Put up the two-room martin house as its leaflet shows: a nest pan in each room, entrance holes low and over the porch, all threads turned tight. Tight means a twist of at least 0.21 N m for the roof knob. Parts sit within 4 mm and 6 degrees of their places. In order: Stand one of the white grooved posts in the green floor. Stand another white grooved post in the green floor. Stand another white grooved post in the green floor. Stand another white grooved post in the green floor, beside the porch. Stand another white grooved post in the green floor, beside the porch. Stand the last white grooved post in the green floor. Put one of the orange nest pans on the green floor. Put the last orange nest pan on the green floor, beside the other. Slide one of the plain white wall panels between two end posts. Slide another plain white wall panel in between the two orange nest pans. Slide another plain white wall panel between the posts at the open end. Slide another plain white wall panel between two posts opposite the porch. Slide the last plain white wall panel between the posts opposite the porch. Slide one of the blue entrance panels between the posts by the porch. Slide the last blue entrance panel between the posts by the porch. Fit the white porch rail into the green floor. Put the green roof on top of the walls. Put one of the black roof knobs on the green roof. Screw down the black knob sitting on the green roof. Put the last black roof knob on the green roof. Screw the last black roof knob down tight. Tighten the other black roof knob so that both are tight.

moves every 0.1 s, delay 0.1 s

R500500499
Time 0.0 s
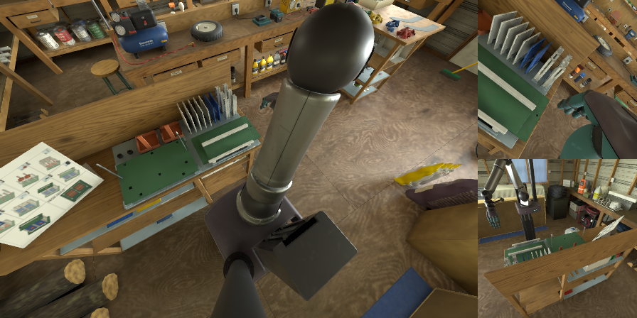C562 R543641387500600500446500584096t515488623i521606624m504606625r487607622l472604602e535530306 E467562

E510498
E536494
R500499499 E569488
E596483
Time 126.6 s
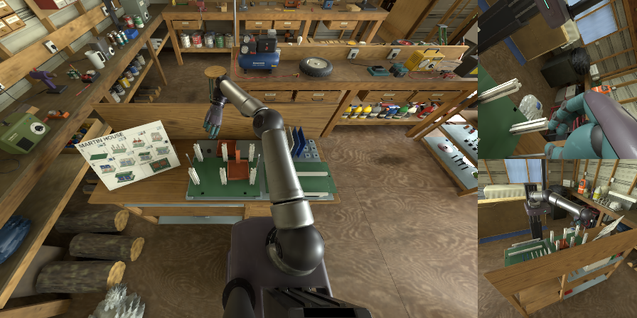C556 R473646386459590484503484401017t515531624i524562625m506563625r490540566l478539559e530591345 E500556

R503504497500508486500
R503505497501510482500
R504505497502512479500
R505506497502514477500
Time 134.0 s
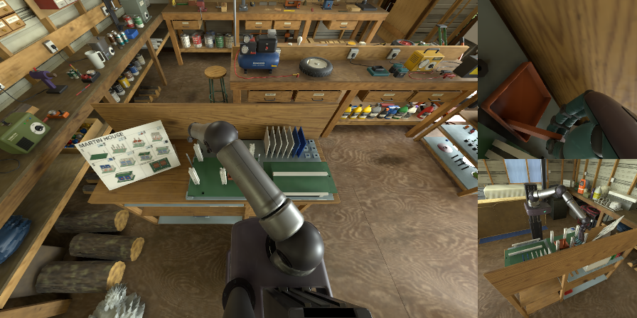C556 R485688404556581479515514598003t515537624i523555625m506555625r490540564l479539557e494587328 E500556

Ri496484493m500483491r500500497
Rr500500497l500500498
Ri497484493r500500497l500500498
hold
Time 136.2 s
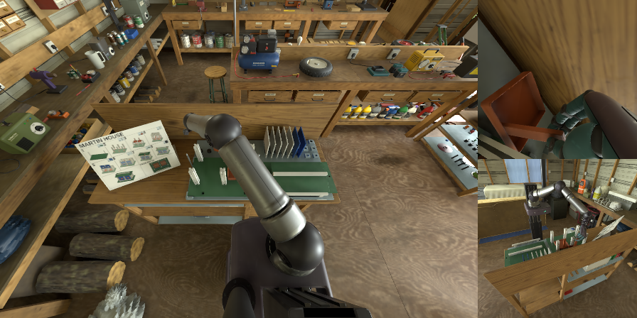C556 R483671405556581480515514598001t516539623i523557625m504554625r491541557l481535560e497578326 E500556

R489464501498486499500
R493478499497480499500
R495482499497477499500
R496485498497476499500
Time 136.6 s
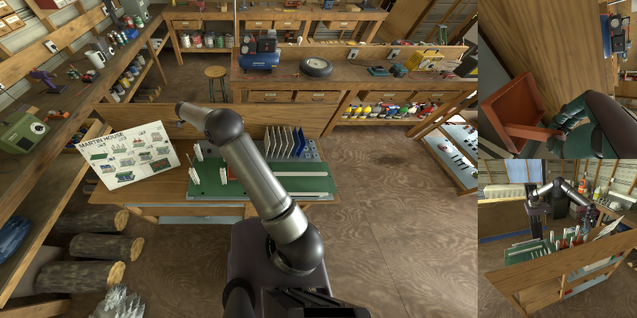C556 R478657406559580486502516599001t516539623i523557625m504554625r491541557l481535560e498571322 E500556

R497485498497476500500
R497486498497476501500
R497485498497477501500
R497485499497477501500
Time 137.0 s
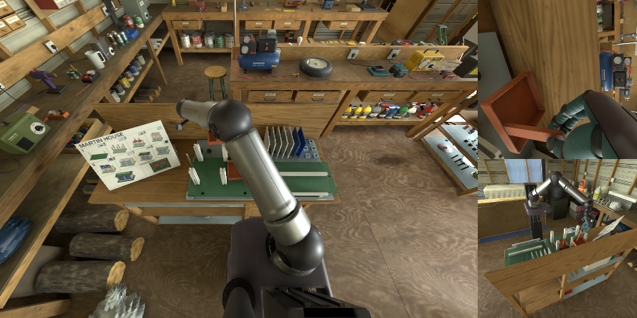C556 R476653407561579498478520595001t516539623i523557625m504554625r491541557l481535560e503563319 E500556

R497485498497477502500
R497485499497476503500
R498484498497476503500e530485502
R498484499497477503500
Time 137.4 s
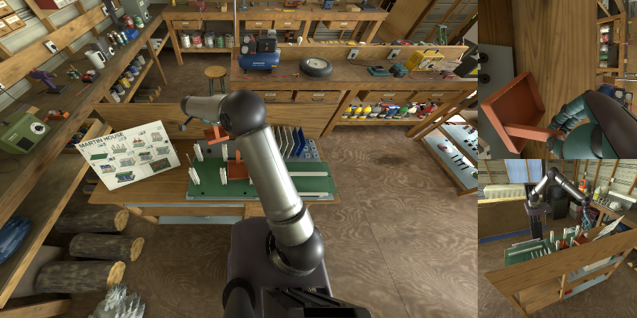C556 R475648407559580512452523585001t516539623i523557625m504554625r491541557l481535560e511556318 E500556

R498484499496477503500
R498484499496477504500
R498485499497477504500
R498485499497477505500
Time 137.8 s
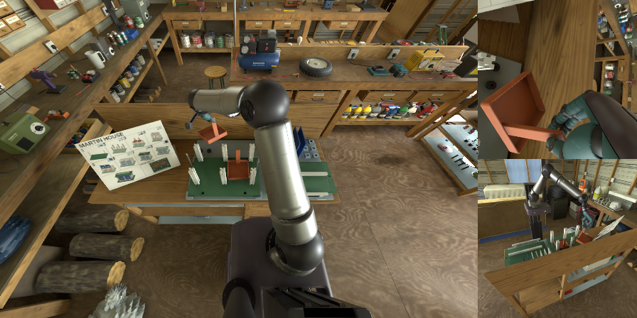C556 R473642408550583526427524564001t516539623i523557625m504554626r491541557l481535560e522552319 E500556

R498485499497477505500
R499485499497477505500
R499485499497477505500
R499485500497477506500
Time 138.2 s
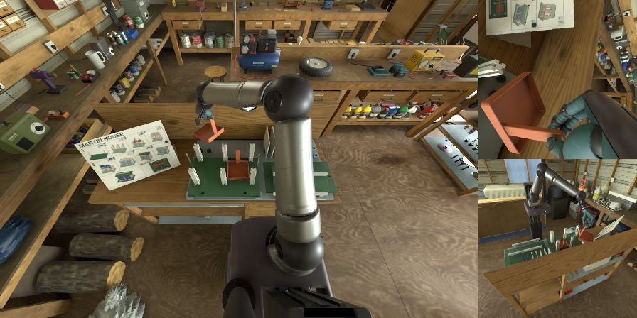C556 R471637408537586535411522540001t516539623i523557625m504554625r491541557l481535560e534551322 E500556

R499485500497477506500
R499485500497477506500
R499485500498477506500
R497486498498477506500
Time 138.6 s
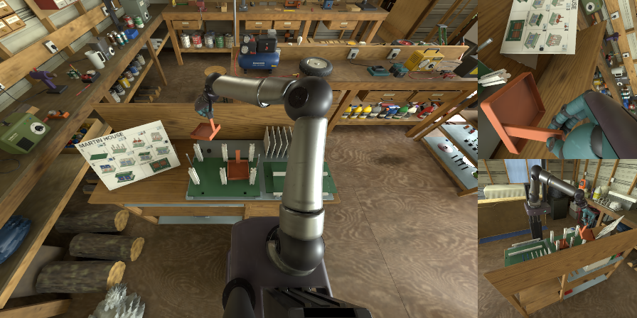C556 R470633409521589540402517513001t516539623i523557625m504554625r491541557l481535560e546556327 E500556

R496487497498477507500
R495490494498477507500
R494493492498477507500
R494496490499477506500
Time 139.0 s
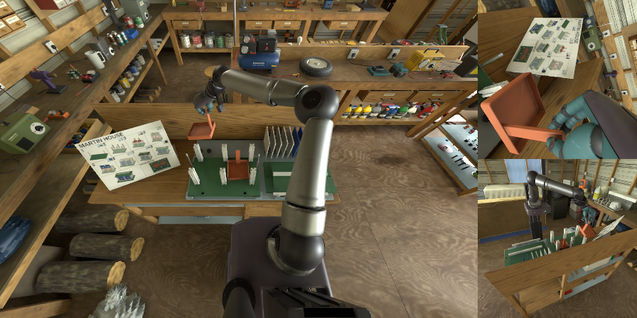C556 R467629408502591541401509486001t516539623i523557625m504554625r491541557l481535560e555564333 E500556

R494499489499477506500
R495501488499476506500
R497503488499477507500
R500504487499477507500
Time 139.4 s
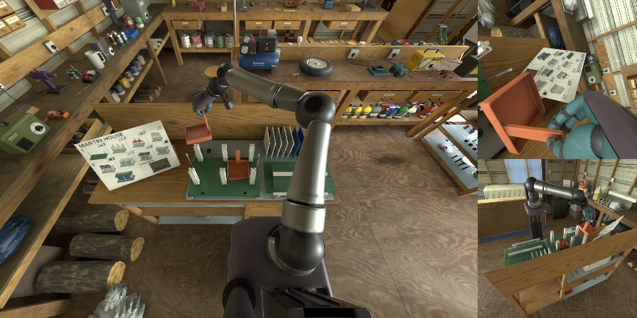C556 R464628405485591538409502459001t516539623i523557625m504554625r491541557l481535560e559573338 E500556

R502505487500477506500
R504506487500477506500
R504506487500477506500
R505507487500477506500e496527511
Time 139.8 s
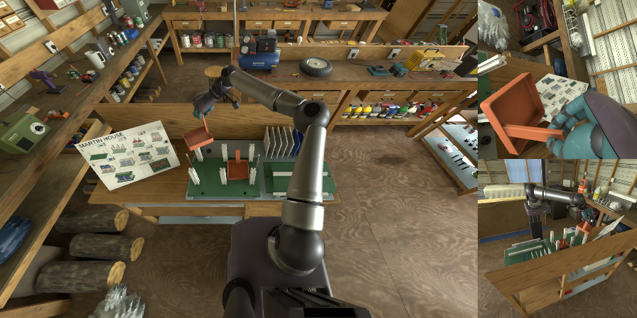C556 R463630401470590533422496438001t516539623i523557625m504554626r491541557l481535560e560581342 E500556

R505507487501477505500e492525511
R505507488501477505500
R505506489501477504500
R505506489501478504500
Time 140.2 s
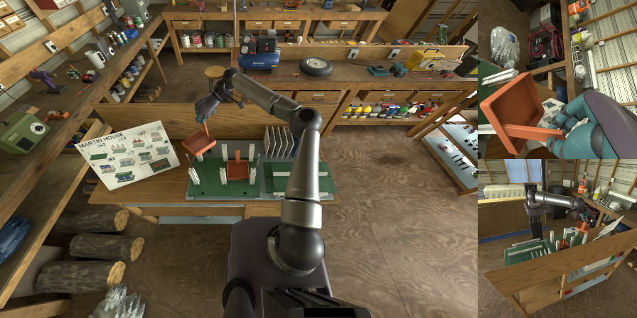C556 R464633396455587521445492417001t516539623i523557625m504554626r491541557l481535560e559590345 E500556

R504506489501479503500
R504505489501480503500
R503505490501481503500
R503504490501482503500
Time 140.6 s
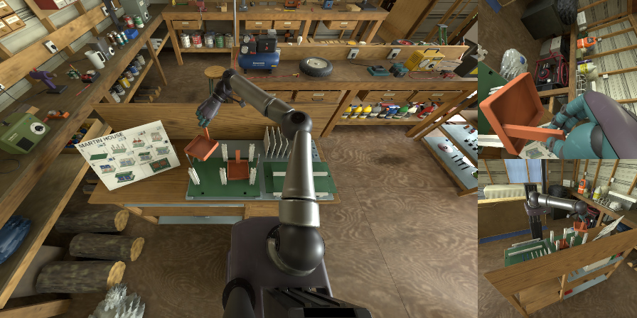C556 R465635392447584510469492405001t516539623i523557625m504554626r491541557l481535560e554594347 E500556

R503504491502483502500
R503504491502484502500
R503505492502485501500
R503506492501487501500
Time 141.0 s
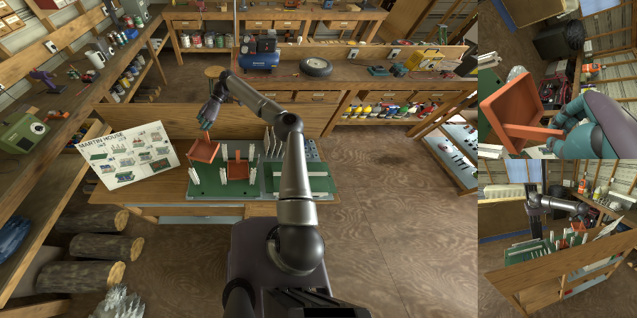C556 R465637389443582500490493401001t516539623i523557625m504554626r491541557l481535560e548597348 E500556

R502507493501490501500
R502506495
R502503497500497500500
hold
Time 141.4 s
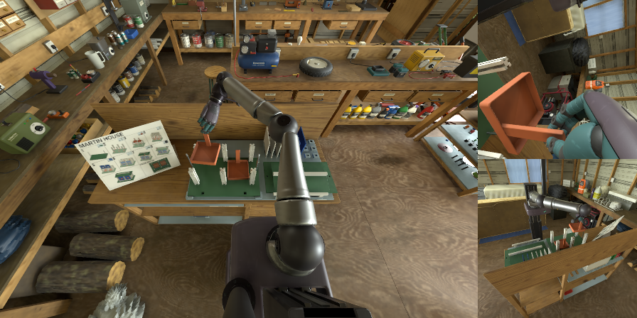C556 R466639387442582494503494400001t516539623i523557625m504554626r491541557l481535560e545598348 E500556

hold
hold
R501499499501498501500
R502500499502494502500
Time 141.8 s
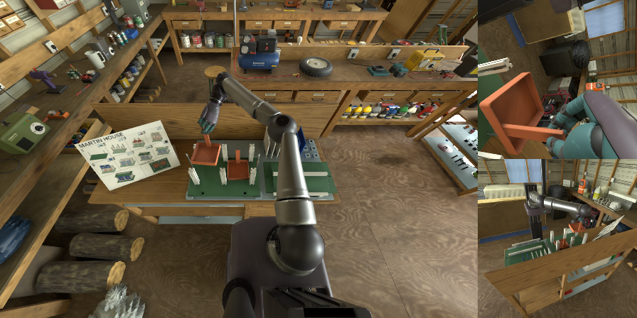C556 R466640387443582493504494400001t516539623i523557625m504554626r491541557l481535560e544599348 E500556

R502501500502491502500
R502504499502490502500
R501519499502493502500
R502536499
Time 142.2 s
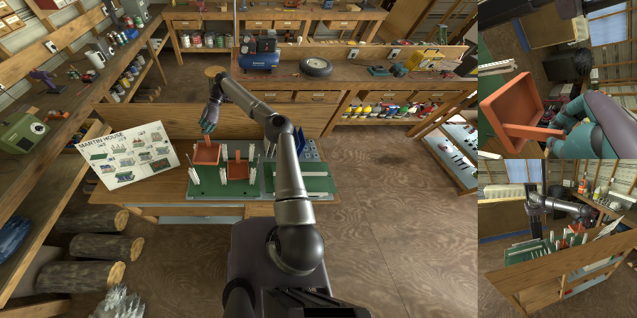C556 R466640387442581489513496401001t516539623i523557625m504554626r491541557l481535560e540600348 E500556

R502551499
R502557499
R501559499
R501558498
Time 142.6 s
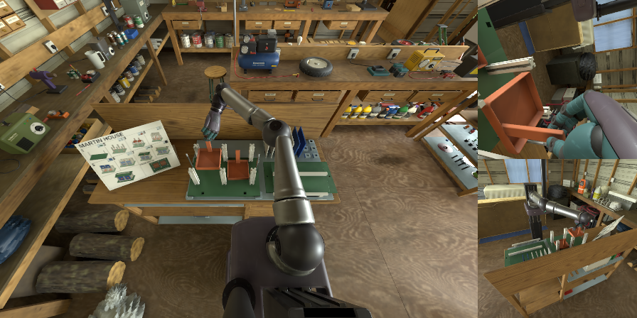C556 R466655387441580489516498401001t516539623i523557625m504554626r491541557l481535560e540607349 E500556

R501553498e493532500
R501546498
R501534498
R502524499
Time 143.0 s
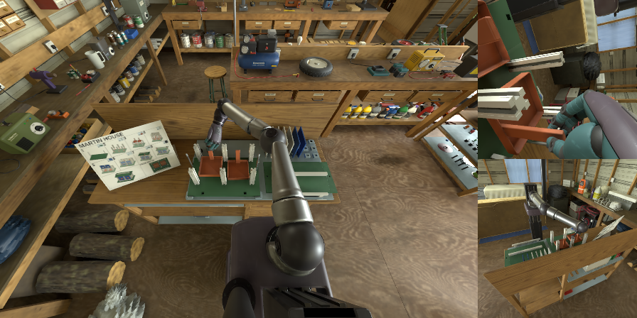C556 R466673387441580489516498401001t516539623i523557625m504554626r491541557l481535560e539617349 E500556

R502517499
R502514499
R501509498
hold
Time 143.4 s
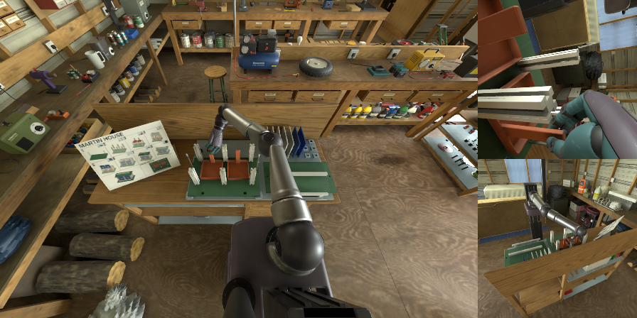C556 R466682387441580489516498401001t516539623i523557625m504554626r491541557l481535560e537621349 E500556

hold
R501501498t501523489i498486494m500487493l500499501
Rt500508497i499495498m500495498
Rt500499500i500501500m501501500l500501500
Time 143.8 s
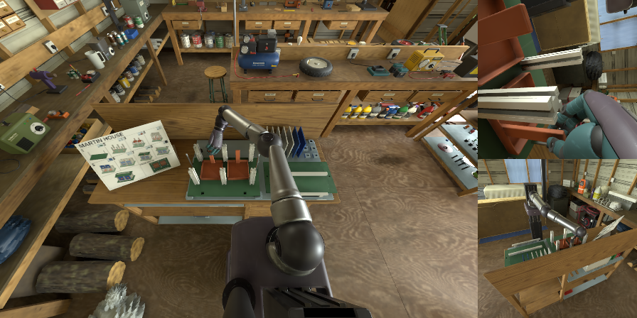C556 R466683387441580489516498401001t516539623i522557625m503554626r491541557l481535560e537622349 E500556

Rt501497500i500503500m501503500l500501499
Rt501496500i500505500m500505500
Rt500490500i500509499m501511499r500499504l500501500
Rt499492501i501506500m502509500
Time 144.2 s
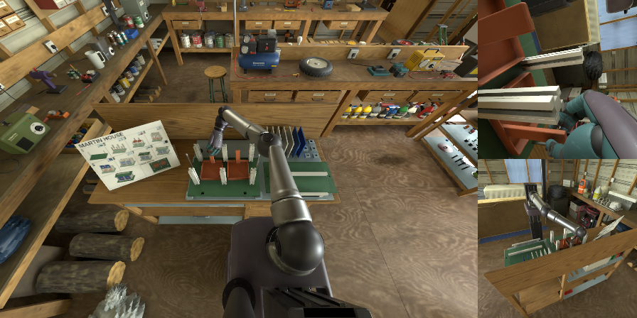C556 R466684387441580489516498401008t516535623i522560625m504558626r491541557l480535560e537622349 E500556

Rm502505500r499501505l500501500
Rr499500505l500501500
Rl500501500
R501499499r500500502l500501500
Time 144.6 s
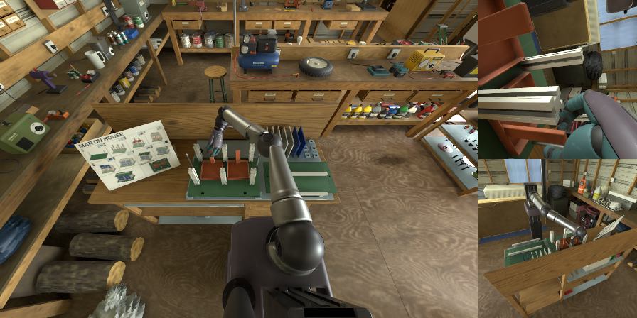C556 R466684387441580489516498401024t515527624i523566625m506566626r490541563l480537560e537622349 E500556

Rr500500502l500501500
Rl500501500
Rl500501500
R501497498t500503500i500497500m500497500
R501489499t501507499i500496499m500496499r500500499l500501499
R501479499t500503500i500497500m500497500r500500499
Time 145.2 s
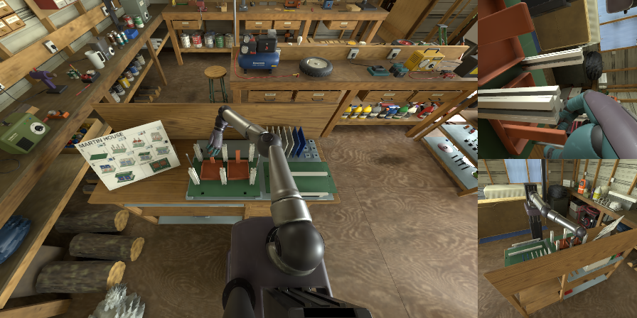C556 R466684387441580489516498401022t515528624i523565626m506566626r490540566l479538560e537622349 E500556

R501470499t501508498i500496499m500495498r500500499l500501499
R501465498t500498500i500501500m501500500r500500501
R501458498t500498501i500501501r500500501
R502453499i500502501m500502501l500500501
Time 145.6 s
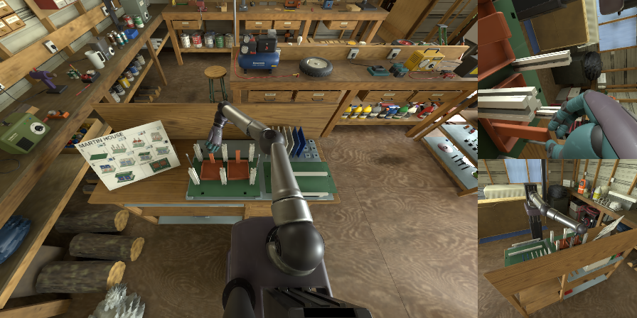C556 R466675387441580489516498401011t516535623i523561625m506561624r490540565l478539559e539617349 E500556

R502454499
R501461499
R501476498
R501488498500499500500
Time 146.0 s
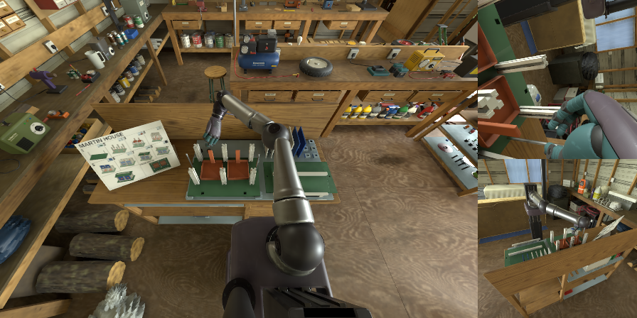C556 R466662387441580489516498401017t515531625i523563626m506563625r490540566l478539560e540609349 E500556

hold
hold
hold
B499496500
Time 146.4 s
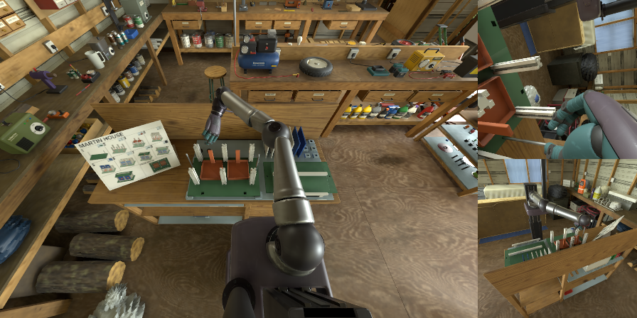C556 R466657387441580488517498401017t515531625i523563626m506563625r490540566l478539560e540607349 E500556

B496487500
B491473500
B487460500
B483450501
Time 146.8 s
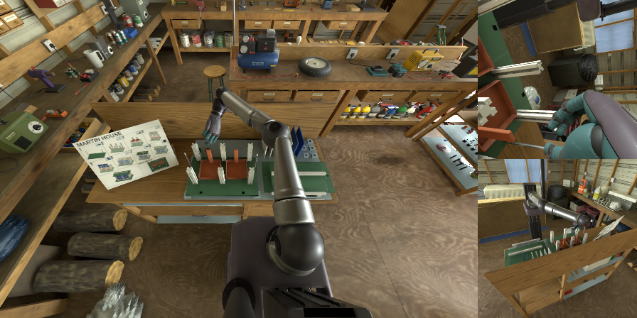C556 R467658387442580488517498401017t515531625i523563626m506563625r490540566l478539560e542607348 E500556

B482444501
B481441500
B482444500
B484450500
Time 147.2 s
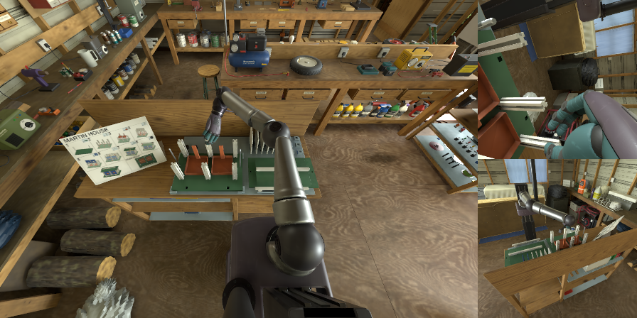C556 R466657387441580488517498401017t515531625i523563626m506563625r490540566l478539560e541607349 E500556

B487460500
B491472500
B495486500
hold
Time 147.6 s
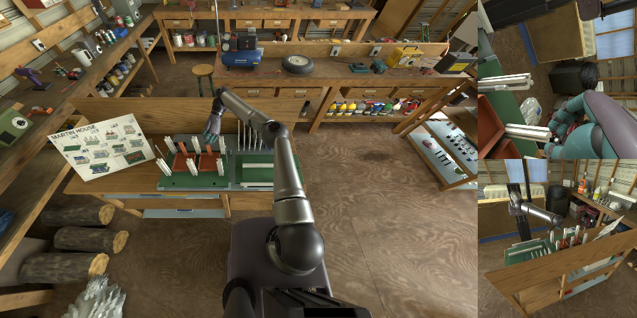C556 R465657387441580488517498401017t515531625i523563626m506563625r490540566l478539560e538608349 E500556

hold
hold
hold
hold
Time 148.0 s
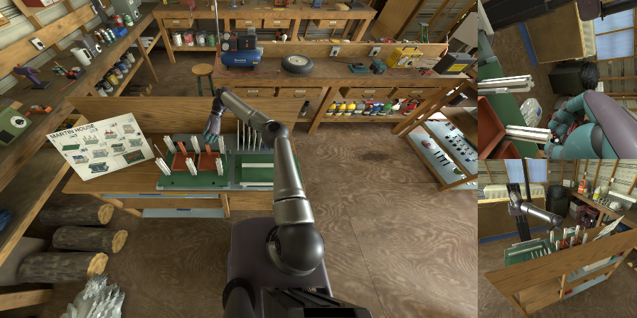C556 R466658387441580488517498401017t515531625i523563626m506563625r490540566l478539560e540607349 E500556

hold
hold
hold
R501502499
R502509499e498510500
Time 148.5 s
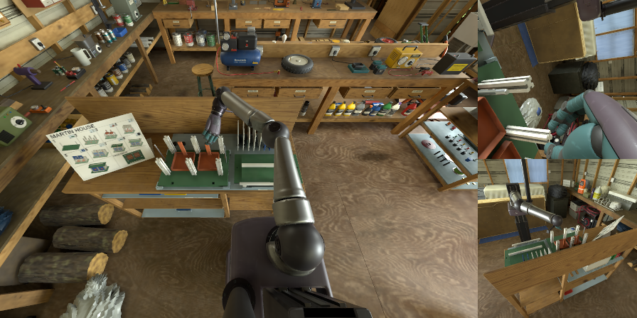C556 R466658387441580488517498401017t515531625i523563626m506563625r490540566l478539560e540607349 E500556

R502518498e498519500
R501527498e499527500
R501527499e498527500
R501523499e498524500
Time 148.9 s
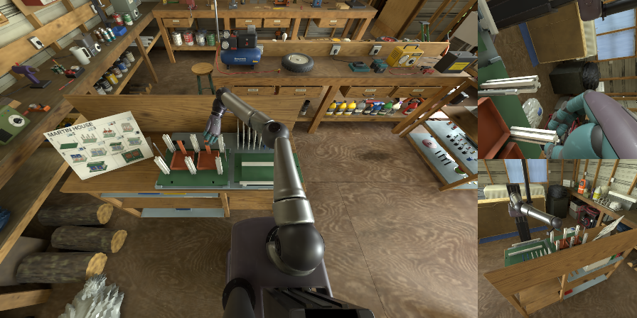C556 R466659387441580488517498401017t515531625i523563626m506563625r490540566l478539560e540608349 E500556

R501519499e498520499
R501520498e498522500
R501521498e498524500
R501520498e499525500
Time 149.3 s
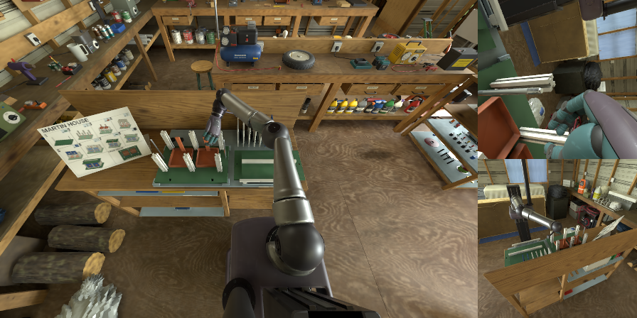C556 R466660387441580488517498401017t515531625i523563626m506563625r490540566l478539560e540609349 E500556

R502514499e499520500
R502506499
hold
hold
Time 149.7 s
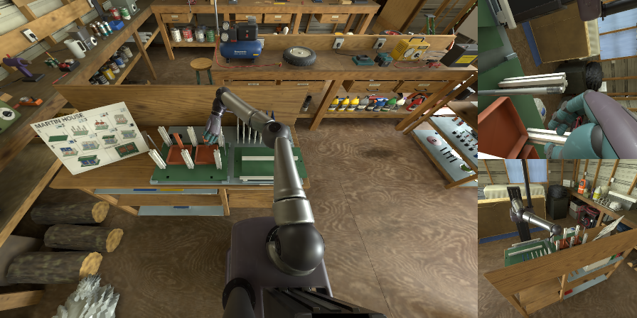C556 R466658387441580488517498401017t515531625i523563626m506563625r490540566l478539560e540608349 E500556

hold
hold
R504496501500505500500t500501500i500499500m500499500
R507492504500510499500
R512487508500516498500
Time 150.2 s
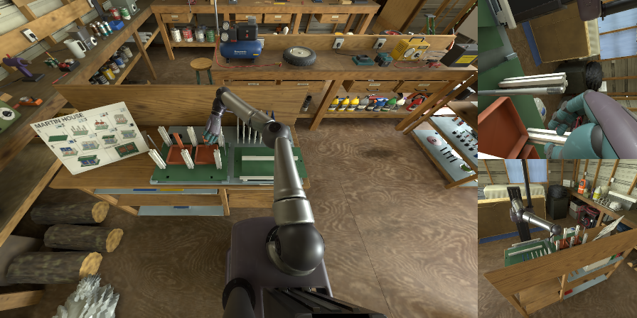C556 R466658387441580489516498401016t515531625i523563626m506562625r490540566l478539560e541608349 E500556

R515484511500520498500
R517484513500522498500
R518484514499523498500
R518487515499523498500
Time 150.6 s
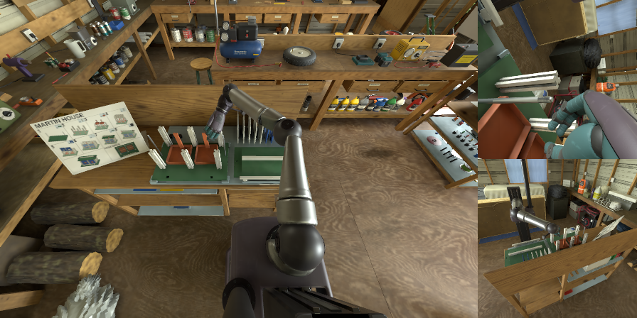C556 R471653392442582502494498400015t515532625i523562626m506562625r490540566l478539560e551603348 E500556

R519488515499524498500
R519491516499524498500
R520492516499524498500
R520494517499523498500
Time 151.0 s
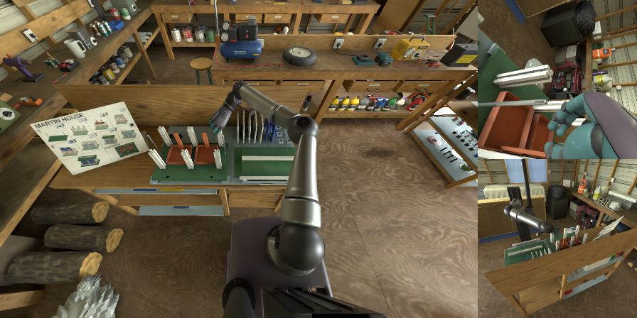C556 R477649398448584516466497406015t515532625i523562626m506562625r490540566l478539560e563599346 E500556

R520495517498523498500
R520497518498523498500
R519499518498524498500
R519499518499524498500
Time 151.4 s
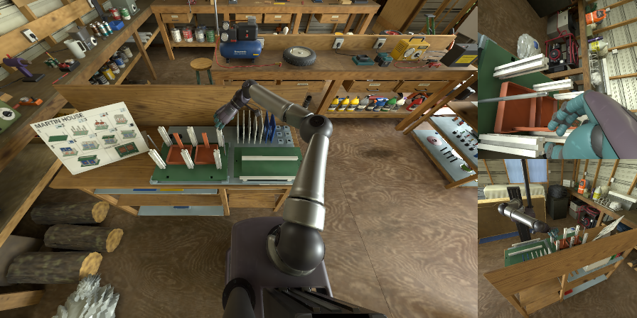C556 R483648404455585527444496417015t515532625i523562626m506562625r490540566l478539560e571595343 E500556

R519498518498524498500
R520499518498523499500
R519499518498523499500
R518502518498523499500
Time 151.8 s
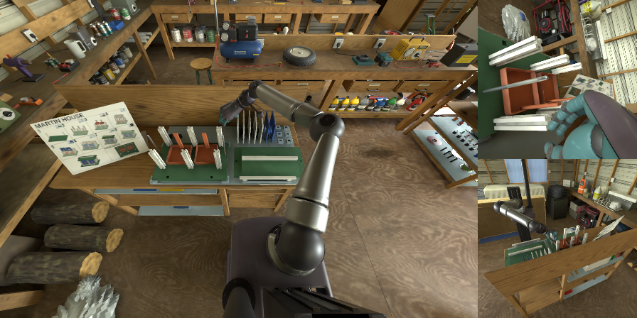C556 R491648412468587537420496440015t515532625i523562626m506562625r490540566l478539560e576591340 E500556

R518503518498524499500
R518506517498523500500e508495494
R517509516498523500500e506495495
R515511514498521500500e504496496
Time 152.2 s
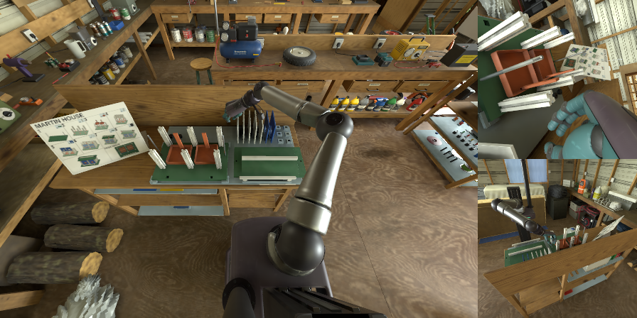C556 R497649419480589542407496464015t515532625i523562626m506562625r490540566l478539560e580587337 E500556

R513511513498520500500
R511513510498518500500
R509514509498516500500
R507518507499511500500
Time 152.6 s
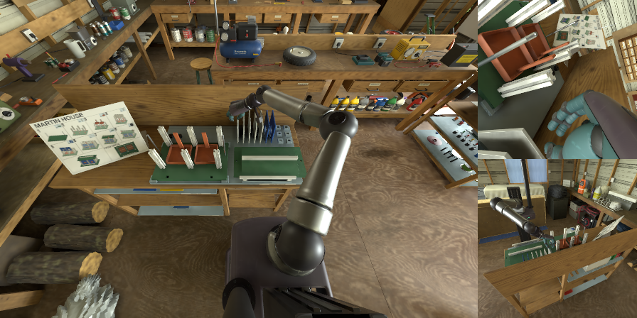C556 R502653424491590542401495489015t515532625i523562626m506562625r490540566l478539560e581585336 E500556

R505521505
R504524503
R503521501
R502514499
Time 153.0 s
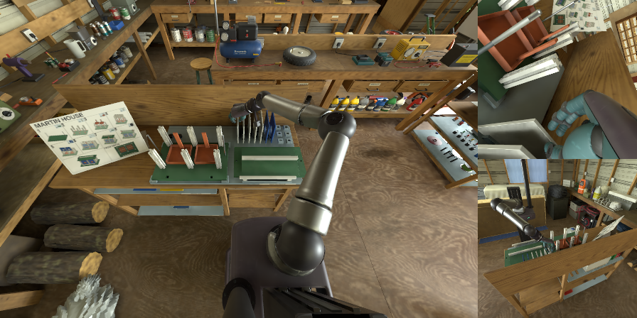C556 R504660426495591542400495498015t515532625i523562626m506562625r490540566l478539560e580587337 E500556

R501506499
hold
hold
hold
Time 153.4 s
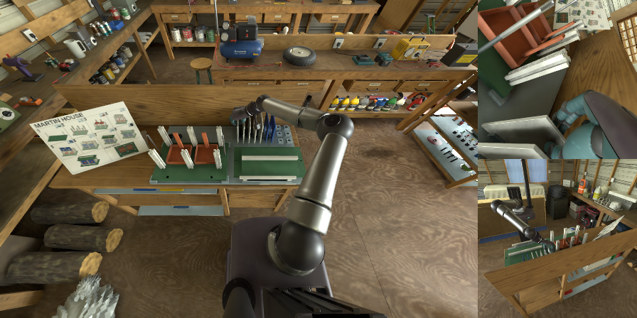C556 R505664426495590542400495498015t515532625i523562626m506562625r490540566l478539560e580589338 E500556

hold
hold
R499499499
hold
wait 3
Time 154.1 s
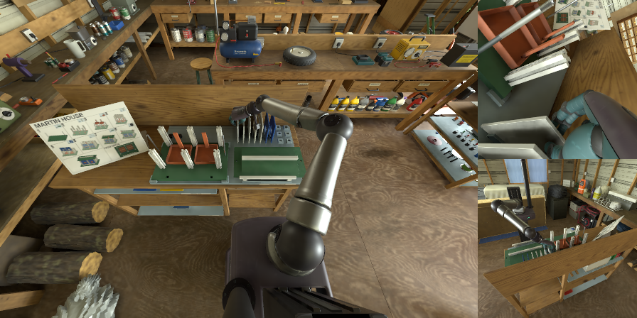C556 R504664426495590542400495498015t515532625i523562626m506562625r490540566l478539560e580589338 E500556

Rt500505500i500494500m500495500
hold
Rt500505500i500493500m500495500
Rt499505500i500493500m500495500
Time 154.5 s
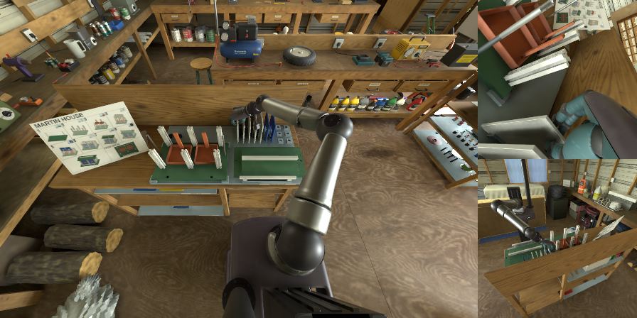C556 R504664426495590542400495498010t515534625i523559626m506559625r490540566l478539560e580589338 E500556

Rt499505500m500495500
Rt500502499m500499499
Rt501513495i498492497m500496497r500500498l501500499
Rt503524490i497488495m499491495r500500497l501500497
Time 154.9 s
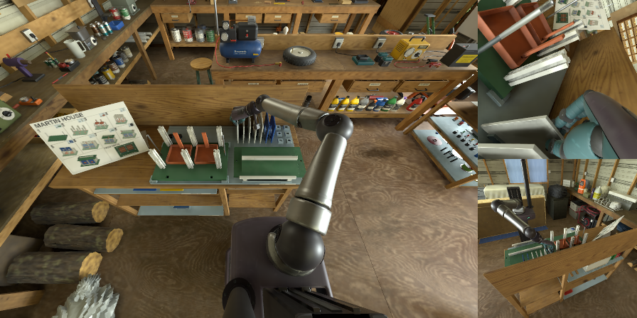C556 R504664426495590542400495498003t515536626i524554627m506555626r490540566l478539560e580589338 E500556

Rt504530486i496485493m499488494r500500497
Rr500500497l501500497
Ri496484493m499488494r500500497
Rr500500497l500500498
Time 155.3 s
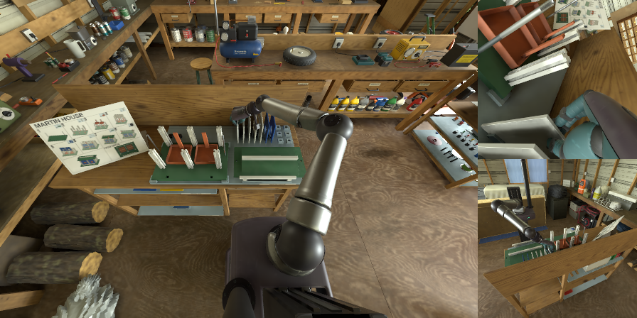C556 R504664426495590542400495498000t515539624i523554626m507554625r490540563l479539557e580589338 E500556

Rr500500497l500500498
hold
Rt504528487r500501497l500501498
hold
Rl502499503
hold
